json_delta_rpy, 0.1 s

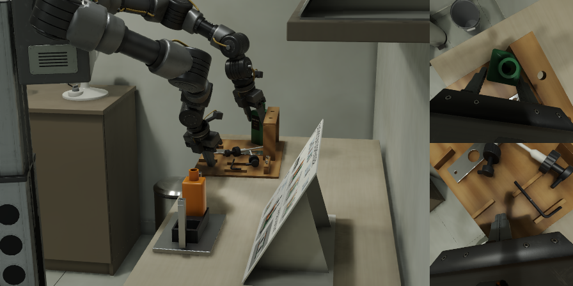R 471 180 23, 30 34 -89, 74 -67 -1, 0. L 659 397 98, 34 20 -92, 51 -86 0, 62. Camera 233 -1938 733, 11 95 -29, 99 -12 -1

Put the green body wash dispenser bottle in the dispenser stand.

{"right": {"grip": 0.05}, "left": {"position": {"x": 1.7, "y": 1.1, "z": -4.6}}}
